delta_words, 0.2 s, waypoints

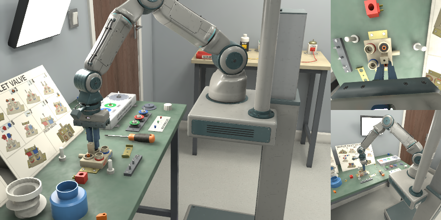R -245 549 1091, 1 100 -1, -97 1 24, 10. Base. Camera 603, 0 36 93, 100 0 0

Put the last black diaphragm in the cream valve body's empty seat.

R right 1 down 3 away 1 close 10
